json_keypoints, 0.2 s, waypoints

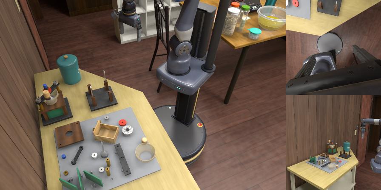R 301 -175 339, 0 0 -100, 0 -100 0, 110. Base. Camera 1080 572 977, -53 -45 -71, -64 77 -1
{"arm": {"points": [301.0, -174.6, 458.7, 301.2, -109.6, 338.8, 301.1, -239.6, 338.7]}, "base": [0.0, 0.0, 0.000]}

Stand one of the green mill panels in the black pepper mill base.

{"arm": {"points": [301.1, -174.7, 458.7, 301.3, -109.8, 338.7, 301.1, -239.8, 338.8]}, "base": [11.5, 47.6, -0.050]}
